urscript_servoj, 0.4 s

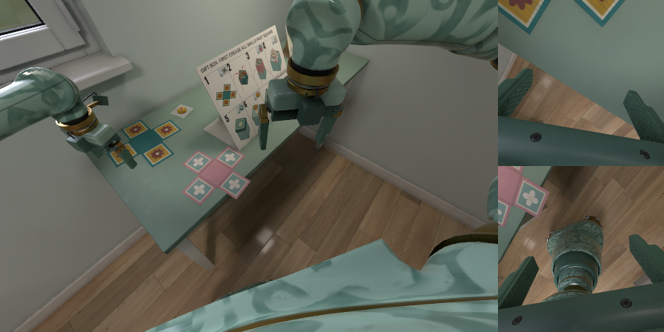R joints 112 51 -89 129 -114 114 -129, 369 -189 1061, 0 0 -100, -17 -99 0, 110. L joints 89 36 -88 76 117 -104 36, 573 238 920, -1 0 -100, -60 -80 0, 110. Torso joints 314. Base. Head -18 54. Camera 144 -22 1339, 55 -18 -81, -31 -95 0
servoj([1.9498, 0.8909, -1.5592, 2.2508, -1.9856, 1.9874, -2.2581]) # right
rq_move(0) # right
servoj([1.5586, 0.6261, -1.5286, 1.3269, 2.0348, -1.8140, 0.6260]) # left
rq_move(0) # left
set_torso([0.314])
set_base([0.000, 0.000, 0.0000])
set_head([-0.3187, 0.9500])

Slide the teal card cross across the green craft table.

servoj([1.9497, 0.8923, -1.5600, 2.2497, -1.9856, 1.9873, -2.2604]) # right
servoj([1.5587, 0.6245, -1.5287, 1.3260, 2.0345, -1.8139, 0.6264]) # left
set_base([0.015, 0.114, -0.1594])
